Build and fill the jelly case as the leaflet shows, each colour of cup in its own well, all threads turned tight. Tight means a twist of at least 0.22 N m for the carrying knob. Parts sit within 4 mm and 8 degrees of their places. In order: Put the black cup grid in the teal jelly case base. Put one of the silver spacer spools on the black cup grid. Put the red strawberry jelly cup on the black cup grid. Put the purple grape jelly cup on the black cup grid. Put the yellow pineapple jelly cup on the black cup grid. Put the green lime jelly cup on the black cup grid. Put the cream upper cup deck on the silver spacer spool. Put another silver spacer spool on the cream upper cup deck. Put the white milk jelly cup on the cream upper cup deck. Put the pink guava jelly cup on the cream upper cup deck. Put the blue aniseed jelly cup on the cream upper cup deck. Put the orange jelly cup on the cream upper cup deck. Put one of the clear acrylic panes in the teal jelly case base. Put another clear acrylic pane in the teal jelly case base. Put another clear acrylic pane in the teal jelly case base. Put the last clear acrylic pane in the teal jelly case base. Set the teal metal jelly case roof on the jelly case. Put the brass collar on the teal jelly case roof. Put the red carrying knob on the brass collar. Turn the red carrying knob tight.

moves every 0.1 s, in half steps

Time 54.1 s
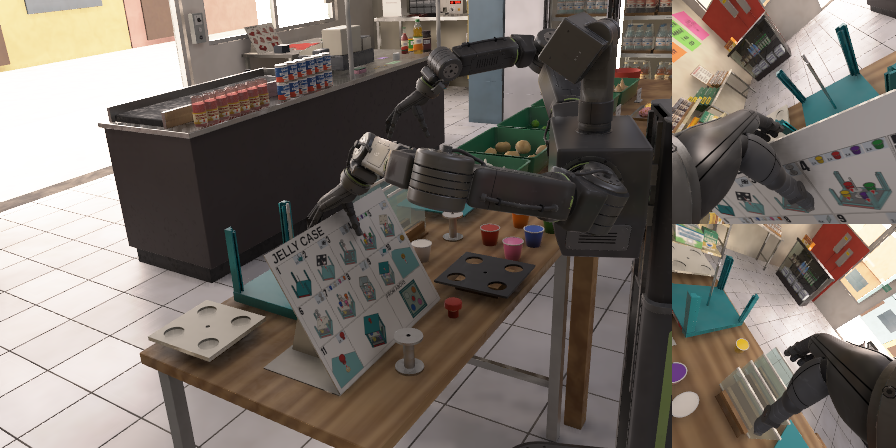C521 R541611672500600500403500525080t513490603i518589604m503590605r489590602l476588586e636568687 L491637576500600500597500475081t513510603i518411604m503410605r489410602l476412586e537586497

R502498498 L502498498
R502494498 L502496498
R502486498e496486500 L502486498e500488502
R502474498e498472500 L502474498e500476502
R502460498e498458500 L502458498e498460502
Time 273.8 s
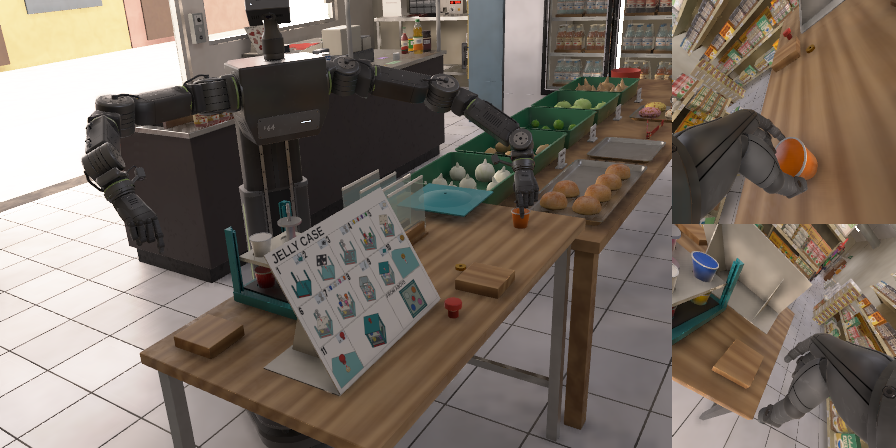C521 R389636574501600500575500434047t513498604i513580605m505536562r492534555l482533550e355581659 L622681696500600500511500599036t513495604i513428606m505463563r492466555l482467550e576603760

Lt500496500i500505500m500500499r500500499
Lt500499500i500501500r499500500
Lt500496500i500504500
Lt500496500i500504500r500500501
hold
Lt500498500i500502500
Lt500493499i500506499m500500498r500500498l500500499
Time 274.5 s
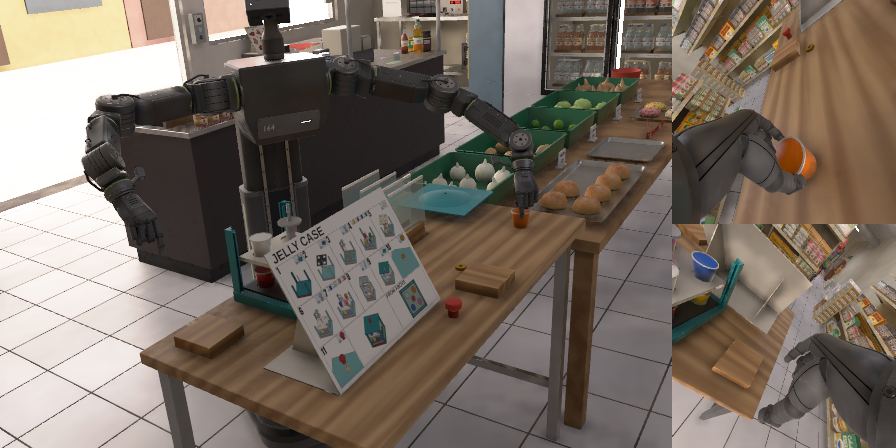C521 R389636574501600500575500434047t513498604i513580605m505536562r492534555l482533550e355581659 L622681696500600500511500599031t513491605i513431606m505463562r492466556l482467550e575603760

Lt501491499i501508499m500500497l501500498
Lt500490499i501510499r500500497
Lt500490499i501510499m500500497l501500498
Lr500500498l501500498
Lm500500497r500500498l500500498
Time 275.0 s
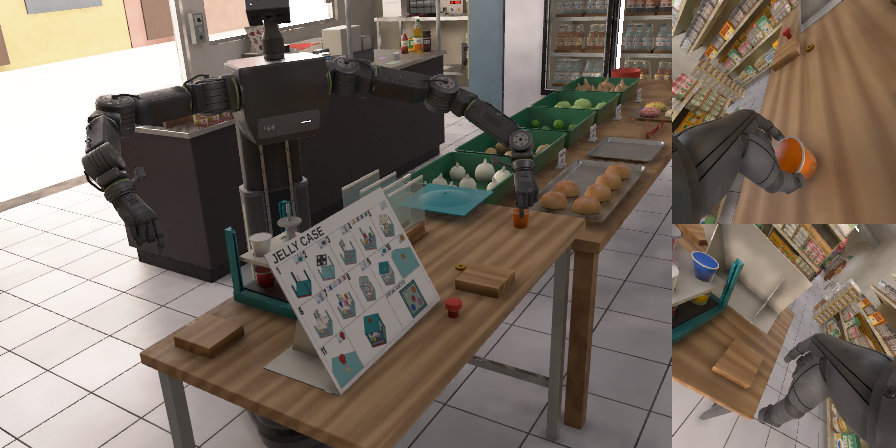C521 R389636574501600500575500434047t513498604i513580605m505536562r492534555l482533550e355581659 L622681696500600500511500599029t513490604i513432605m505463557r492466552l483467547e575603759

hold
Lm500500498r500500498l500500498
Lm500500498r500500498
Le496512502
Lm500499498r500499498l500499499
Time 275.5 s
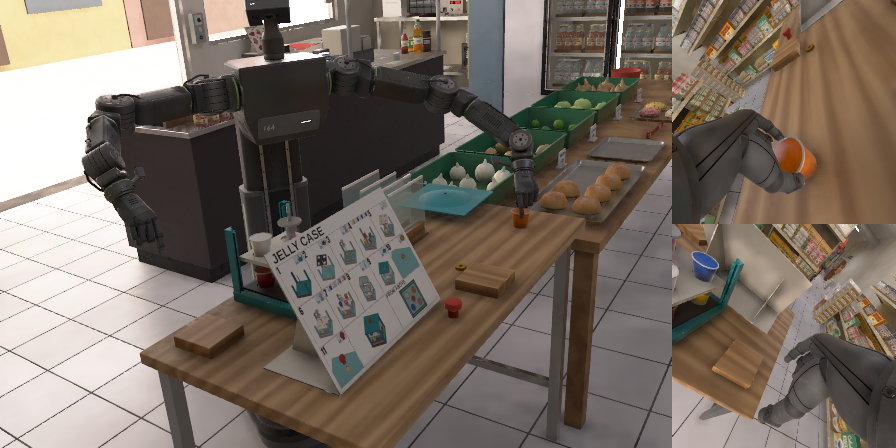C521 R389636574501600500575500434047t513498604i513580605m505536562r492534555l482533550e355581659 L622681696500600500511500599029t513490604i513432605m505463554r492466549l482467544e575604760

Le492524508
Le492526508
Le490530508
Lr500499499l500499499e492528502
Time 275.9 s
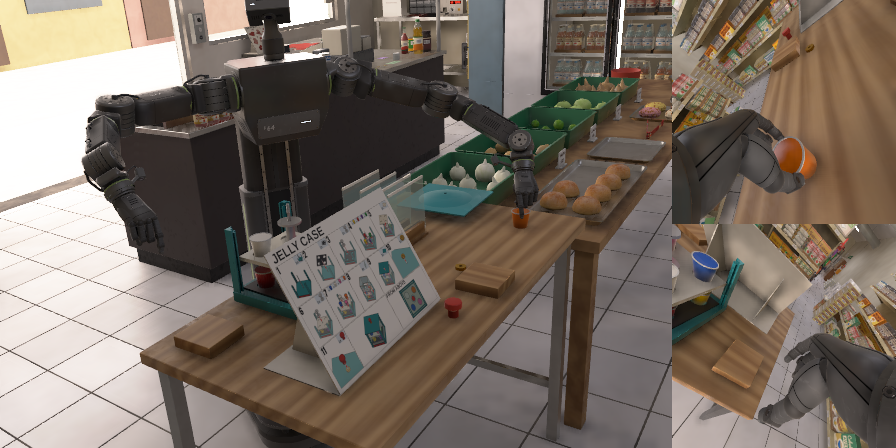C521 R389636574501600500575500434047t513498604i513580605m505536562r492534555l482533550e355581659 L622681696500600500511500599030t513490604i513432605m505462553r492465548l482466544e574608761

hold
hold
hold
hold
L494480502
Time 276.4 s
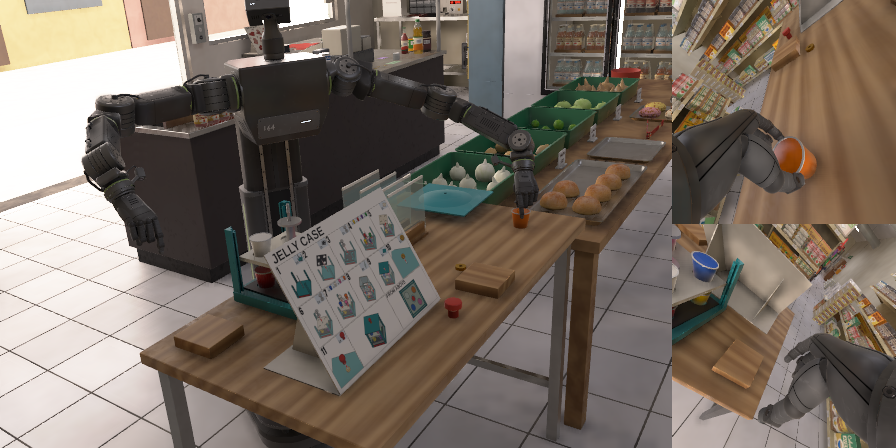C521 R389636574501600500575500434047t513498604i513580605m505536562r492534555l482533550e355581659 L622681696500600500511500599030t513490604i513432605m505462553r492465547l482465543e573610762

L490460500
L480430493498502500500
L473408487
L463390482498504500500
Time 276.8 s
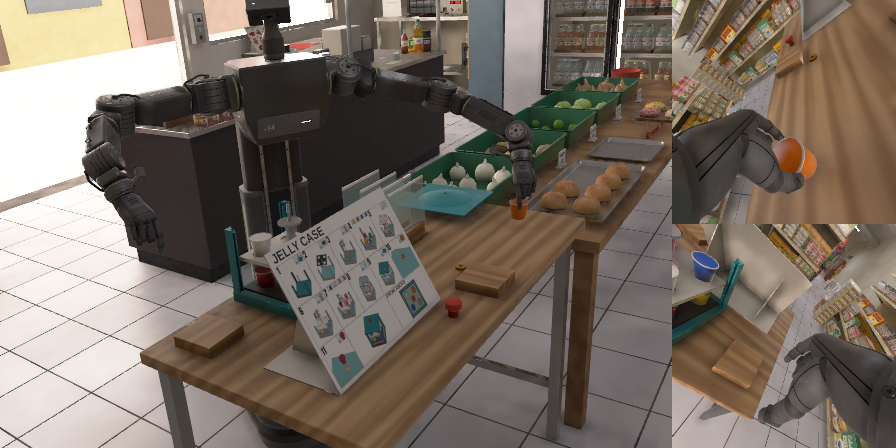C521 R389636574501600500575500434047t513498604i513580605m505536562r492534555l482533550e355581659 L620672695500600500511500599030t513490604i513432605m505462553r492465547l482465543e575604767

L457380478
L453374476500504500500
L453372476
L453374476
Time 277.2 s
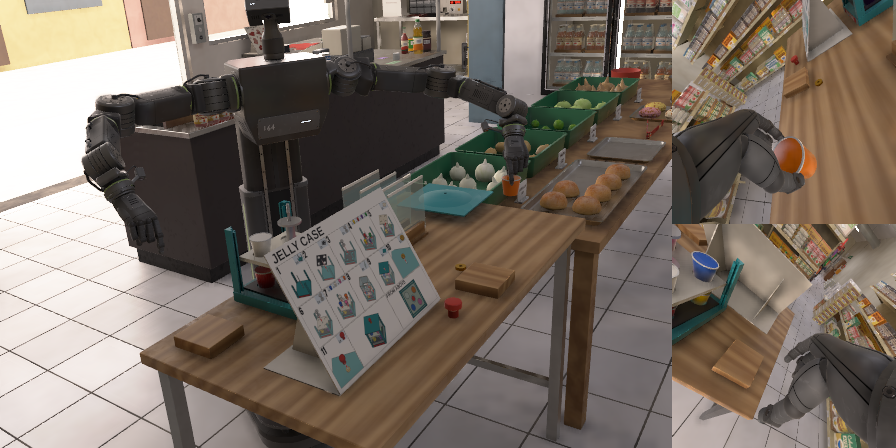C521 R389636574501600500575500434047t513498604i513580605m505536562r492534555l482533550e355581659 L612651691501600500513500599030t513490604i513432605m505462553r492465547l482465543e576595774

L451376476500504502500
L443390473
L431408471500504500500
L411438468
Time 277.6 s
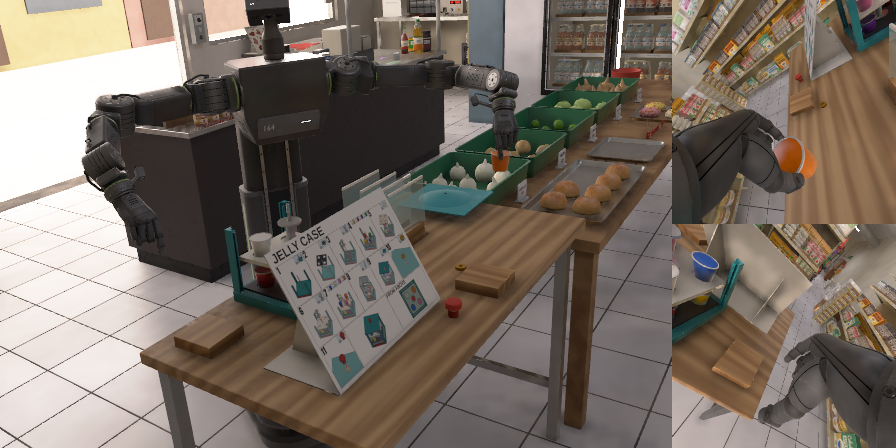C521 R389636574501600500575500434047t513498604i513580605m505536562r492534555l482533550e355581659 L603632686501600500515500599030t513490604i513432605m505462553r492465547l482465543e576591775

L391464465500504500500
L380484463
L374494460498504502500
L372500458498504502500
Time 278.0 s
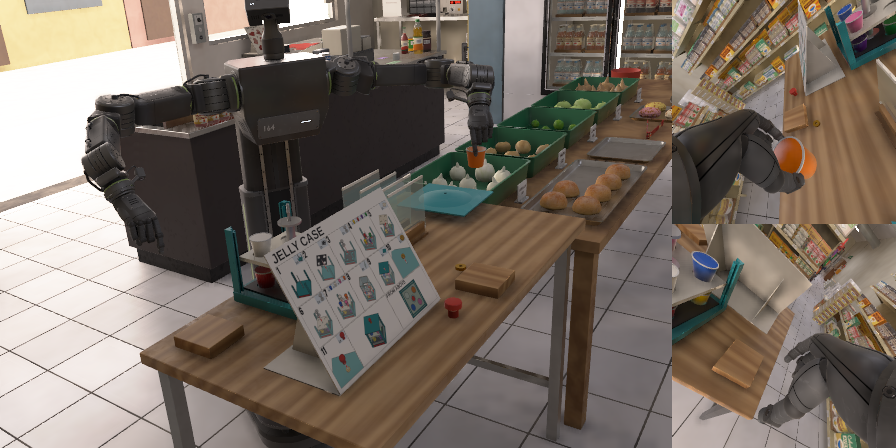C521 R389636574501600500575500434047t513498604i513580605m505536562r492534555l482533550e355581659 L584627679501600500517499599030t513490604i513432605m505462553r492465547l482465543e576591775

L370500460
L370500460500504502500
L372498460
L372498460500504502500e501524430
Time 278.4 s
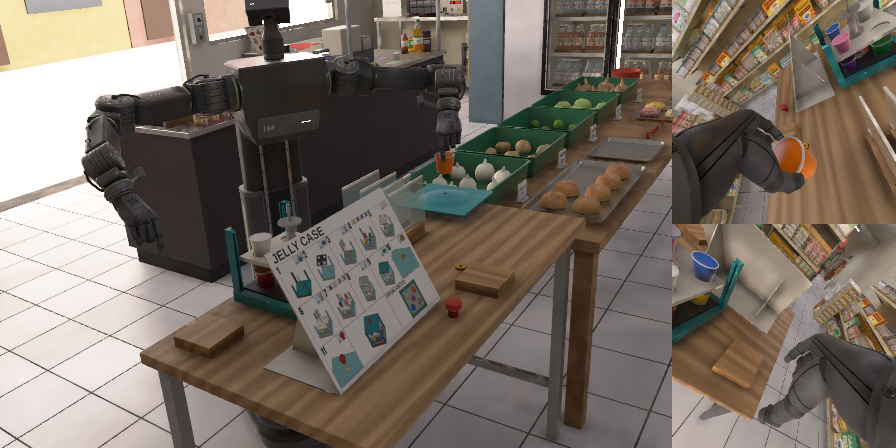C521 R389636574501600500575500434047t513498604i513580605m505536562r492534555l482533550e355581659 L561627672501600500519500598030t513490604i513432605m505462553r492465547l482465543e577594768

L372498460
L372498460
L372498458498504500500t501490499r499499499
L374498456e483522397
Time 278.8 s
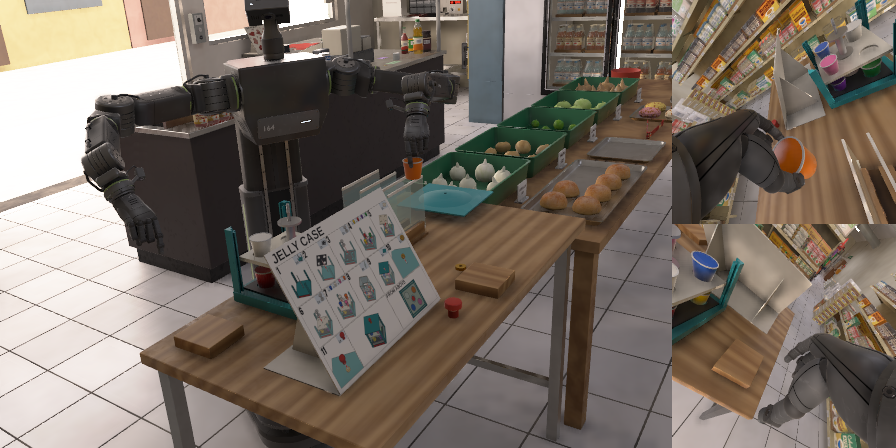C521 R389636574501600500575500434047t513498604i513580605m505536562r492534555l482533550e355581659 L542627666500600500520499598030t513490604i513432605m505462553r492465547l482465543e576599753

L372498454498504502500e479498391
L374498454500504502500e477478391
L374498454e471462389
L374498456500504500500e461458386
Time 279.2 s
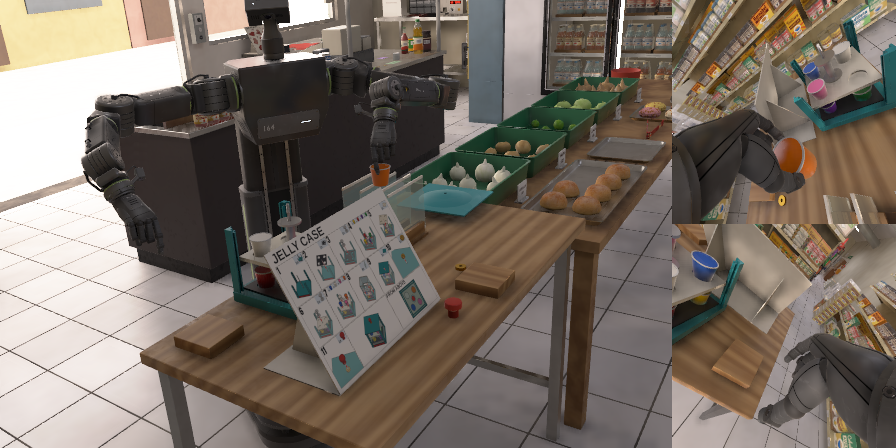C521 R389636574501600500575500434047t513498604i513580605m505536562r492534555l482533550e355581659 L517627656500600500522500597030t513490604i513432605m505462553r491464547l482465543e572597734

L374500456e451454386
L376500456e439454387
L376498454498504500500e429458391
L378502455e424474401
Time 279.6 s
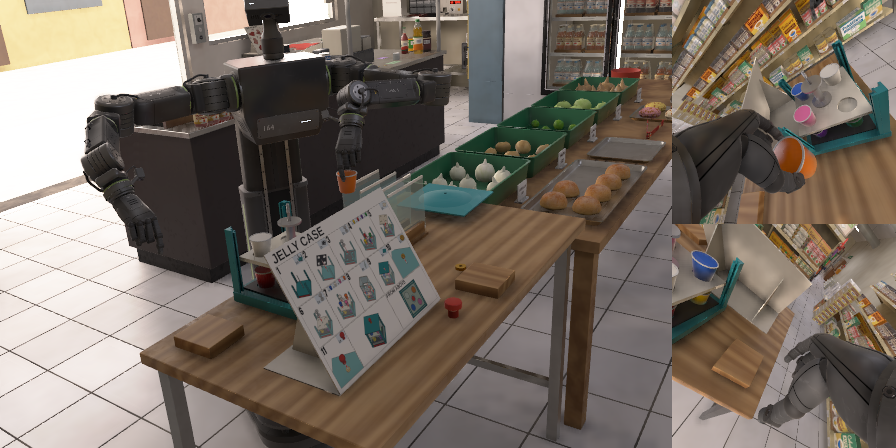C521 R389636574501600500575500434047t513498604i513580605m505536562r492534555l482533550e355581659 L495628648501600501524499597030t513490604i513432605m505462553r491464547l482465543e562589715

L380510457498504502500e418476408
L388528461e417486420
L394548463500504502500e413506428
L401568466e417530440
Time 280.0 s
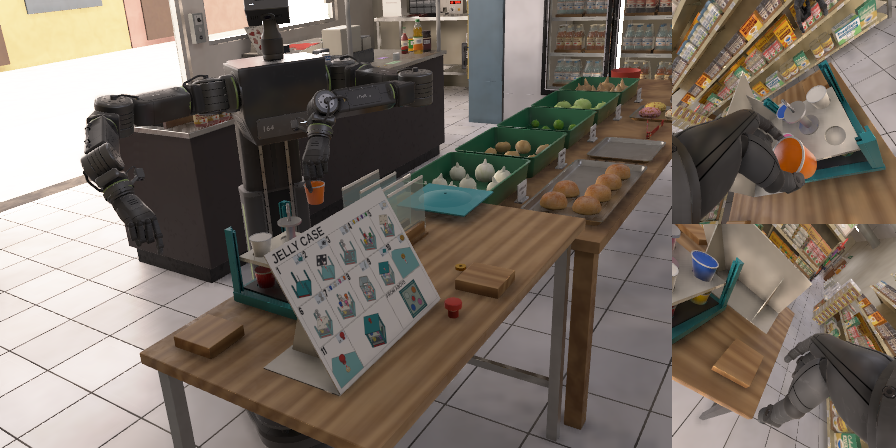C521 R389636574501600500575500434047t513498604i513580605m505536562r492534555l482533550e355581659 L475632640501600500526499597030t513490604i513432605m505462553r491464547l482465543e548586700

L409580468
L421576473498502502500
L437566479498502502500e439556475
L460544488e459544486
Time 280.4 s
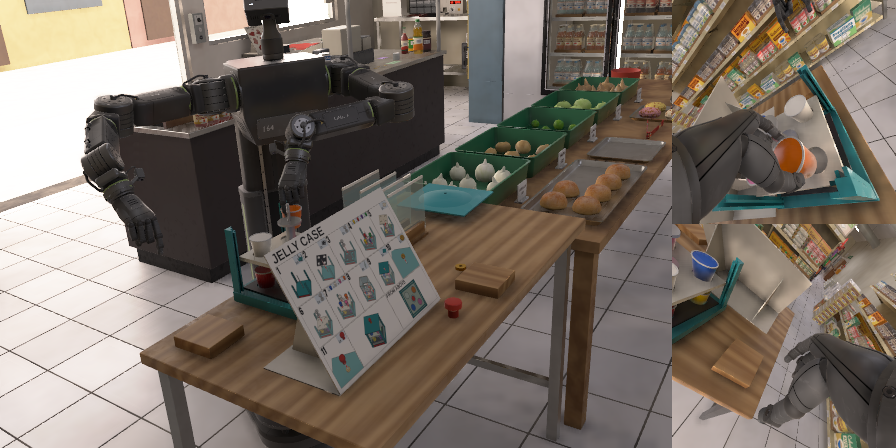C521 R389636574501600500575500434047t513498604i513580605m505536562r492534555l482533550e355581659 L460645635500600501527499596030t513490604i513432605m505462553r491464547l482465543e534594692

hold
hold
hold
hold
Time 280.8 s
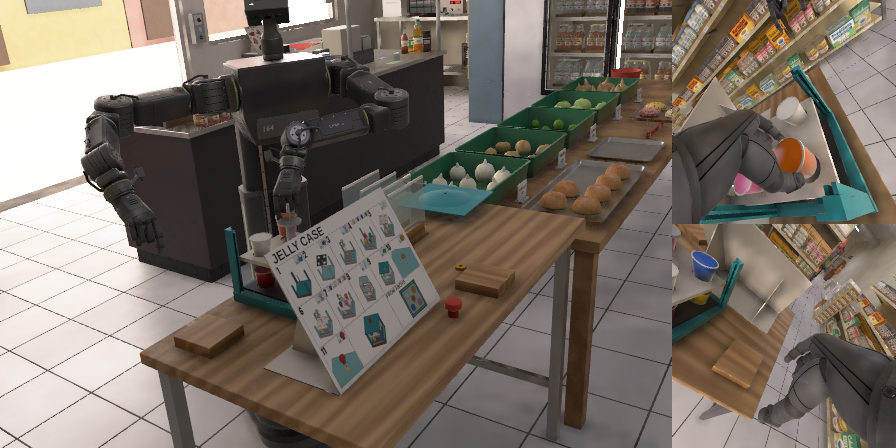C521 R389636574501600500575500434047t513498604i513580605m505536562r492534555l482533550e355581659 L458648634500600500528500596030t513490604i513432605m505462553r491464547l482465543e532597692

hold
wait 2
L504498504
hold
hold
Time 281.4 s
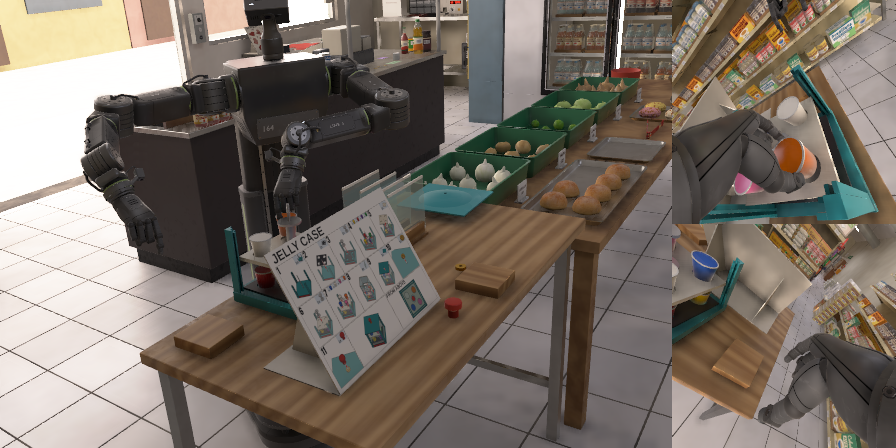C521 R389636574501600500575500434047t513498604i513580605m505536562r492534555l482533550e355581659 L458648634500600500528500596030t513490604i513432605m505462553r491464547l482465543e532597692

hold
L502504502
L504510502
L506516504
